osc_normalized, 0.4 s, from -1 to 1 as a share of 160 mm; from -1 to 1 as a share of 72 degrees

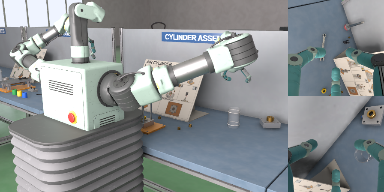R 655 -304 251, 76 12 -64, -64 -10 -77, 76, tips 0 -46 147, 40 23 146, -40 23 146. L 444 480 309, 66 11 -75, 73 13 67, 42, tips 0 29 147, 26 -15 147, -25 -14 147. Base. Camera -643 -917 504, 71 66 -24, 67 -74 -2

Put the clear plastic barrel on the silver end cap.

[-0.006, 0.001, -0.544, 0.000, 0.000, 0.000, -0.07, 0.000, 0.000, 0.000, 0.000, 0.000, 0.000, 0.000, 0.000, 0.000, 0.001, -0.002, 0.000, 0.000, 0.000, 0.000, 0.41, 0.000, 0.000, 0.000, 0.000, 0.000, 0.000, 0.000, 0.000, 0.000, 0.000, 0.000, 0.000]
